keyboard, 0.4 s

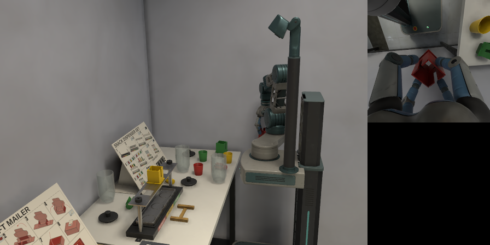R 469 666 2075, 0 100 0, -41 0 91, 71, tips 0 -45 158, 36 0 162, 0 45 158, -35 0 162. Base. Camera 851, -1 28 96, 100 4 0

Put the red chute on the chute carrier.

> d9 f14 s3 e1
